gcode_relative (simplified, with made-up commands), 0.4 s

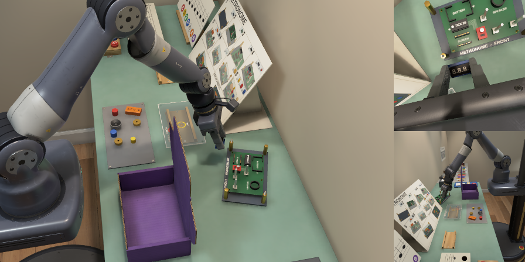R 573 152 79, 34 -15 -93, -34 -94 3, 37. Base. Camera 290 -728 1054, 16 68 -71, 98 -21 3

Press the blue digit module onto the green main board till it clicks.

G91 G1 X41.4 Y-32.4 Z-15.7 A3.4 B4.4 C0.8 S0.2
